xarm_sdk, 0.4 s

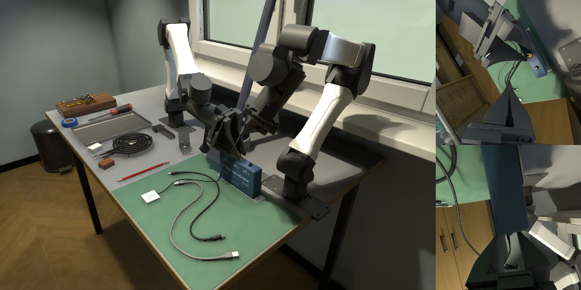R 152 171 106, -21 90 -37, -97 -23 0, 28. L 181 209 199, 37 -35 -86, -57 64 -51, 0. Camera 623 645 513, -56 -67 -49, -77 64 -1
right.set_servo_cartesian([151.6, 170.9, 106.0, -179.4, 68.1, -76.1])
right.set_gripper_position(321)
left.set_servo_cartesian([180.9, 208.7, 198.9, -149.0, 2.1, -137.1])
left.set_gripper_position(0)

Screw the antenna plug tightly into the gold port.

right.set_servo_cartesian([157.5, 175.7, 105.9, -179.3, 68.5, -49.9])
left.set_servo_cartesian([180.9, 208.7, 198.9, -149.0, 2.3, -137.1])
